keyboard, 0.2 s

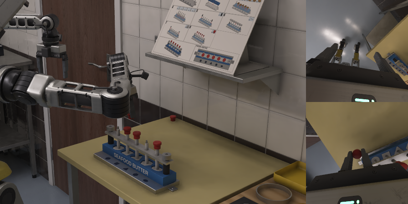R -81 614 1676, 19 98 9, 44 0 -90, 26. L -405 509 1856, 0 100 0, 91 0 -42, 110. Base. Camera 757, 0 32 95, 100 0 0

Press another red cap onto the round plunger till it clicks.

R> a17 r12 s41 x26
